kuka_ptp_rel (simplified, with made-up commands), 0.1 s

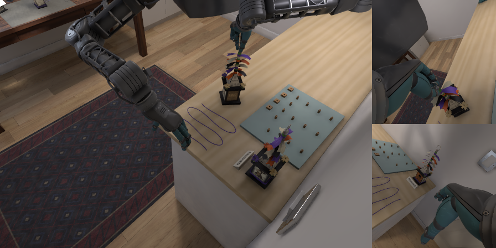R joints -24 56 23 122 76 -68 -26, 412 -385 1016, 1 0 -100, 78 63 0, 96, tips 15 -12 123, 21 106 124, 4 106 125, -13 107 122. L joints 88 13 -96 122 121 -90 -91, 191 9 1083, 5 4 -100, 94 -35 3, 6, tips 14 -36 125, 24 -58 126, 7 -56 125, -10 -41 64. Torso joints 447. Base. Camera 815 -533 1612, -55 28 -79, 43 90 1

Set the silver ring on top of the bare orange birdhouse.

L: PTP_REL {A1 -0.05, A2 0.01, A3 -0.07, A4 -0.05, A5 -0.08, A6 0.01, A7 -0.06}
L: GRIP(0.0)
